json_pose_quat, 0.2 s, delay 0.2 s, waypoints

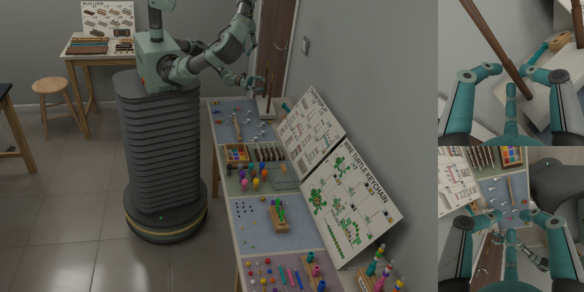R 338 -299 1281, 0 0 -100, -57 82 0, 31, tips 0 -24 146, 21 12 146, -20 12 147. L 654 13 898, 63 -78 3, -78 -63 0, 32, tips 0 24 146, 21 -12 147, -21 -12 147. Base. Camera -323 -1604 1867, 31 73 -61, 93 -37 3
{"right": {"position": [0.338, -0.299, 1.281], "rotation": [0.000, 0.298, -0.955, -0.001], "gripper": 0.031, "thumb": [0.000, -0.024, 0.146], "index": [0.021, 0.012, 0.146], "middle": [-0.020, 0.012, 0.147]}, "left": {"position": [0.654, 0.013, 0.898], "rotation": [0.309, 0.628, -0.301, 0.648], "gripper": 0.032, "thumb": [0.000, 0.024, 0.146], "index": [0.021, -0.012, 0.147], "middle": [-0.021, -0.012, 0.147]}, "base": [0.000, 0.000, 0.000]}

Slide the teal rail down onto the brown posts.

{"right": {"position": [0.338, -0.298, 1.281], "rotation": [0.001, 0.295, -0.955, 0.001]}, "left": {"position": [0.648, 0.020, 0.898], "rotation": [0.308, 0.631, -0.303, 0.644], "gripper": 0.033, "index": [0.021, -0.012, 0.146]}}
